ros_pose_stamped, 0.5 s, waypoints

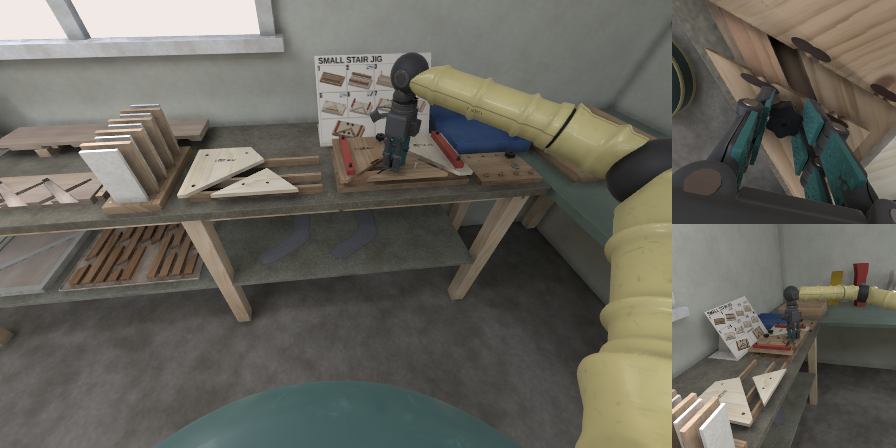R 813 -204 71, 0 0 -100, 80 -59 0, 30. Base. Head -2 45. Camera 131 -4 494, 71 -3 -71, -4 -100 0
pose: {position: {x: 0.8125, y: -0.2035, z: 0.0707}, orientation: {x: 0.893, y: 0.450, z: 0.001, w: 0.002}}
gripper: {position: 0.0296}
base: {forward: 0.0000, left: 0.0000, turn_left: 0.000}
head: {pan: -0.041, tilt: 0.784}

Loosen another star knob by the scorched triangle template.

pose: {position: {x: 0.8120, y: -0.2034, z: 0.0704}, orientation: {x: 0.557, y: 0.830, z: -0.002, w: -0.001}}
gripper: {position: 0.0204}
